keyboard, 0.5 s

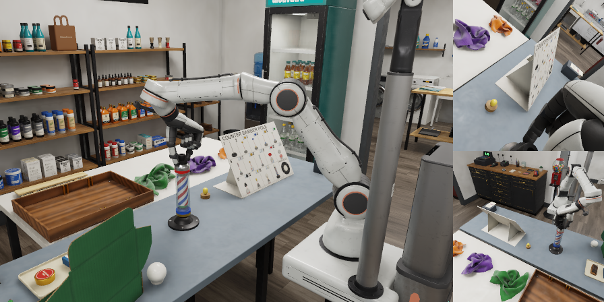R -157 443 1243, 0 100 0, 59 0 81, 24, tips 22 34 177, 22 95 177, 9 64 89, -14 60 79, -31 59 73. Base. Camera 714, 0 32 95, 100 -1 0

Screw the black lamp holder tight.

> a1 q46 z2 thumb 0 -1 -1 index 0 2 0 middle 0 0 6 ring 1 -1 4 little -1 -1 3
